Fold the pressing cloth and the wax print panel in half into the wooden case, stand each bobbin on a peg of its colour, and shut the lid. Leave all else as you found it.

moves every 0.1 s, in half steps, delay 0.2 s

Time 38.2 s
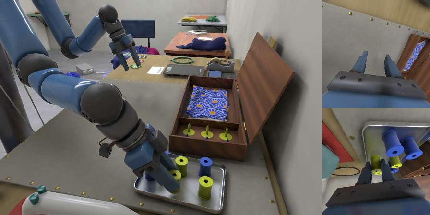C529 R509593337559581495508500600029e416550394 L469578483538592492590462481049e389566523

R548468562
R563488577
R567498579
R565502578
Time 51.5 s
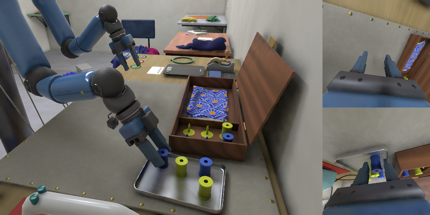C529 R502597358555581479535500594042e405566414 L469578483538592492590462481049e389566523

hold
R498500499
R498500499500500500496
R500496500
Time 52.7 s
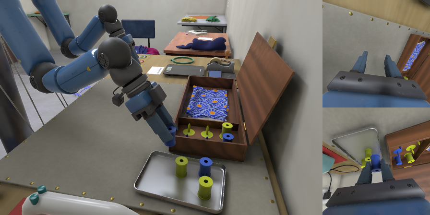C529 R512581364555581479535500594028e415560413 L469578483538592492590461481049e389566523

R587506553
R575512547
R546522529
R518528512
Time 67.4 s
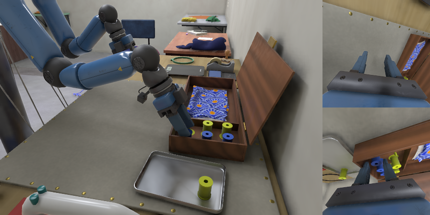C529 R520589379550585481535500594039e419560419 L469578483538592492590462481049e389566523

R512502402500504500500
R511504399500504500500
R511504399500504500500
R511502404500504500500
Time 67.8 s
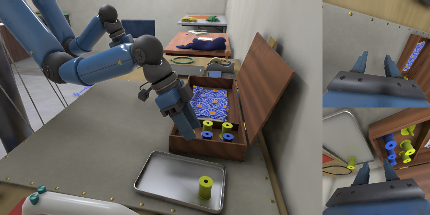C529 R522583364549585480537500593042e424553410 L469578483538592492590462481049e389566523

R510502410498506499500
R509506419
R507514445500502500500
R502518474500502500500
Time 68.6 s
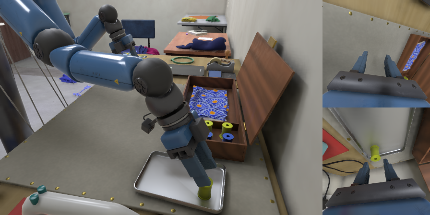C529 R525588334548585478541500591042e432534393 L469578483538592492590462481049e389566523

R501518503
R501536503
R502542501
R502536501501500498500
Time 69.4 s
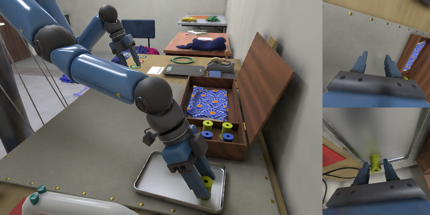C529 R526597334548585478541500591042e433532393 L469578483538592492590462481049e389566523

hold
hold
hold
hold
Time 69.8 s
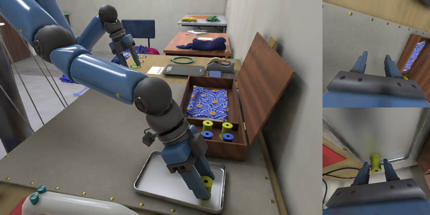C529 R526597334548585478541500591042e433532393 L469578483538592492590462481049e389566523

hold
R500496500
R500482500
R499462502
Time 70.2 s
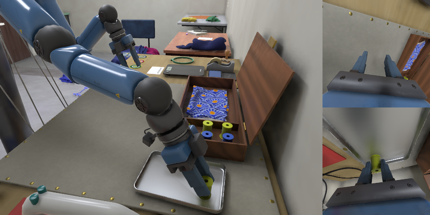C529 R526597334548585478541500591028e433532393 L469578483538592492590462481049e389566523

R500436504
R499420515500498500500
R498440551500490500500
R496474588500484500500
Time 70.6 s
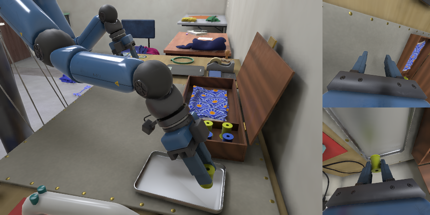C529 R526586335549585478541500591028e432535394 L469578483538592492590462481049e389566523

R495496606500482500500
R498502610500482500500
R498504610500482500500
R495504611500482500500
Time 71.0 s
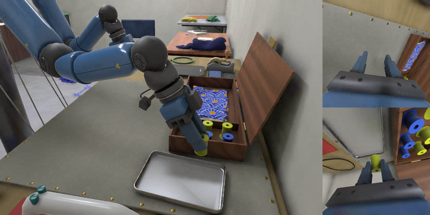C529 R525580354551584484531500595028e428545402 L469578483538592492590462481049e389566523

R493504610502480501500
R494504608502480501500
R496508600500484500500
R496514588500486500500
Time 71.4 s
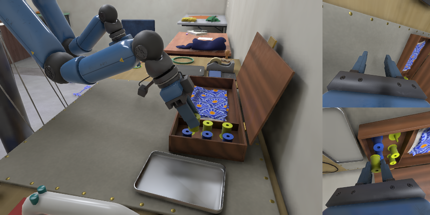C529 R524581378553585491517500599028e424554413 L469578483538592492590462481049e389566523

R498522555500490500500
R499528522
R499520506502498501500
R500506500
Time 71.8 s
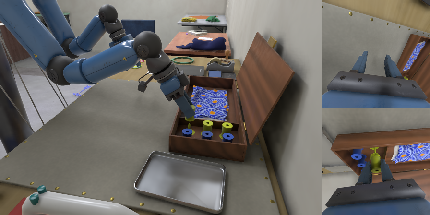C529 R523585394553585495508501600028e420559421 L469578483538592492590462481049e389566523

hold
hold
R498508499
R499520497
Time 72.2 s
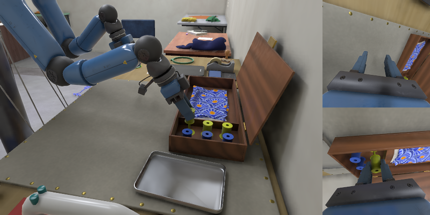C529 R523587395553585496508500600028e420560421 L469578483538592492590462481049e389566523

R499530497
R499534497
R498532499
R499524502500500500511
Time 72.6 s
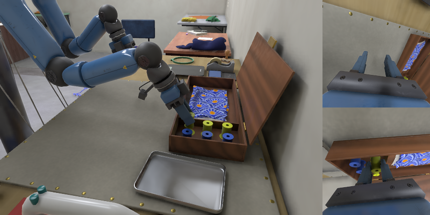C529 R523593394553585496508500600028e418561422 L469578483538592492590462481049e389566523

R499514502
hold
hold
hold
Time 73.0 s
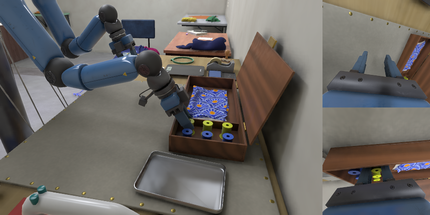C529 R523596394553585496508500600039e418561422 L469578483538592492590462481049e389566523

hold
R500480500
R500458500498500499500
R505434503496498500500
R512422507491494500500
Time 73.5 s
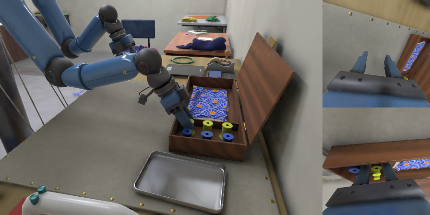C529 R523593394553585496508500600039e418561422 L469578483538592492590462481049e389566523

R526430511485486499500
R537450515479478498503
R545458517474476498500
R545460517472476497500
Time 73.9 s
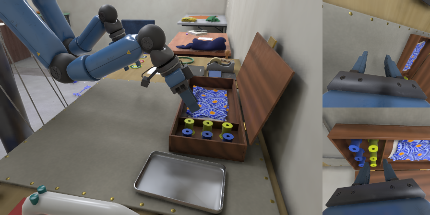C529 R527578396554584492500509600039e423558422 L469578483538592492590462481049e389566523

R545460517472474497500
R543460516472474497500
R544458519472474497500
R544458519473476495500
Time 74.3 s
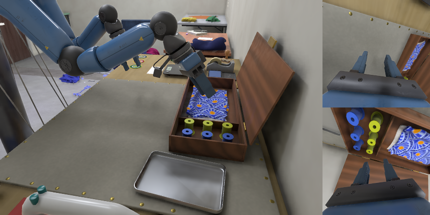C529 R539568400559580485479532592042e432551425 L469578483538592492590462481049e389566523

R545458517475476496500
R545458517474474498500
R544458519472474497500
R542458518472476497500
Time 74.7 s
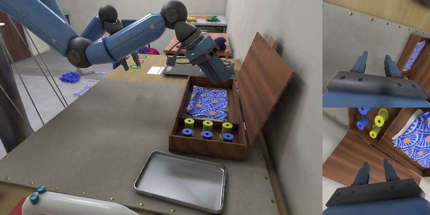C529 R548560404563575482465548580042e436546426 L469578483538592492590462481049e389566523

R544458519473476495500
R544458519473474495500
R543460516474474498500
R544458519474476498500
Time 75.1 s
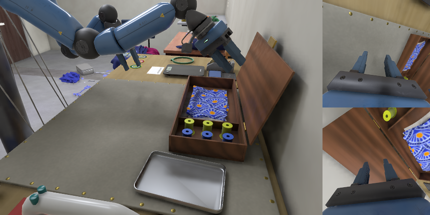C529 R558551408569569480453565560042e442539429 L469578483538592492590462481049e389566523

R544458519473476495500
R544458519473474495500
R540460519474476498500
R536462517477478497500
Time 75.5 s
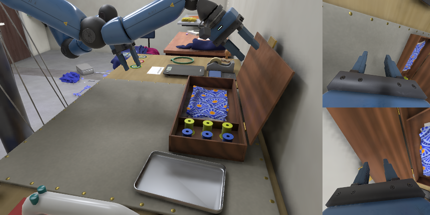C529 R568542412575563480445576535042e448531431 L469578483538592492590462481049e389566523

R529472513483484498500
R519482508489490499500
R507492504
R502496501
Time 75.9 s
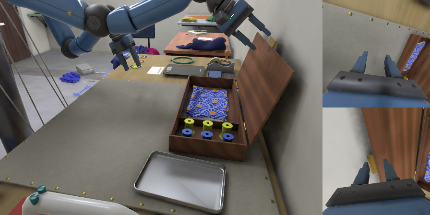C529 R576535415578559482442580514042e452523432 L469578483538592492590462481049e389566523

hold
hold
R511508497
R524518493500498500500
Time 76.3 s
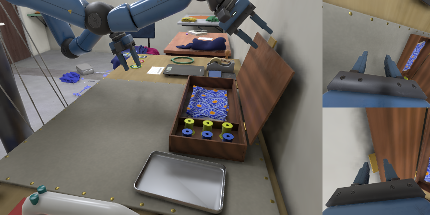C529 R576535416579559482442581513042e453521432 L469578483538592492590462481049e389566523

R530518491
R522516493
R496508500499500497500
R468500508
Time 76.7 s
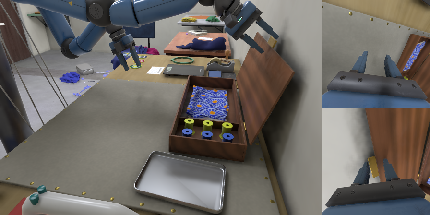C529 R581538414579559482442581512042e456515431 L469578483538592492590462481049e389566523

R445496514
R428498516500500500483
R415500518
R410504520
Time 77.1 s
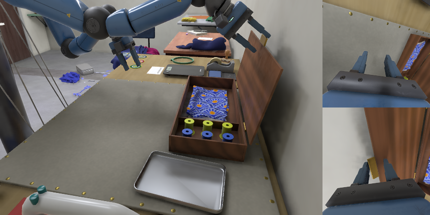C529 R573537416580557482444582512042e452524432 L469578483538592492590462481049e389566523

R406512520500500500500
R403520521
R405536522
R409544522
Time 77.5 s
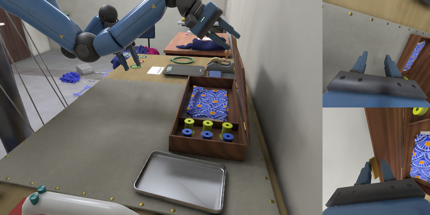C529 R553538420580557482445582512026e439544434 L469578483537592492590462481049e389566523

R414556520499500497500
R421566517
R429574514
R439580513
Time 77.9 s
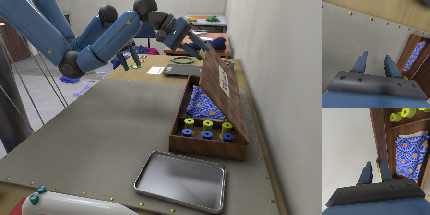C529 R532551425581556482446583512025e418563437 L469578483537592492590462481049e389566523

R449584511501500498500
R459584510
R469580506498500499500
R479572505
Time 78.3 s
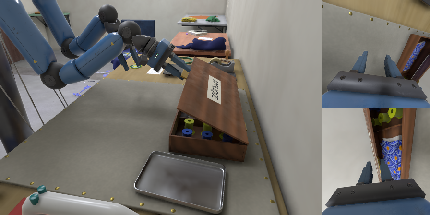C529 R520570427581555482446583512025e400571438 L469578483538592492590462481049e389566523

R487560502
R492548502501500498500
R493538501
R493532501
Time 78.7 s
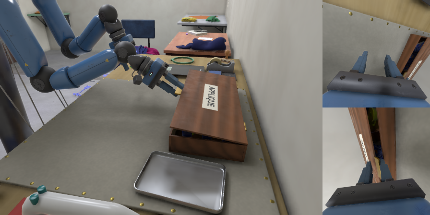C529 R517583428582555482447584511025e394574439 L469578483538592492590462481049e389566523

R493524501
R494520503
R495512502
hold
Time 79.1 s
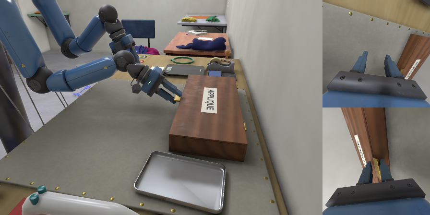C529 R516589428582554482447584512025e390574439 L469578483538592492590462481049e389566523

R500500500
hold
R497498501500500500511
R487490502
